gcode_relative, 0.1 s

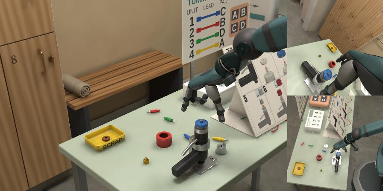R 472 162 174, 0 0 -100, 94 33 0, 71, tips 15 -12 123, 16 103 125, 6 43 74. Camera -244 815 704, 75 -49 -44, -57 -82 -5

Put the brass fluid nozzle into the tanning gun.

G91 G1 X0.0 Y0.1 Z5.9 A0.0 B0.0 C0.0 S68.2
M100 (thumb) -0.3 7.7 1.5
M100 (index) -0.5 -8.0 1.1
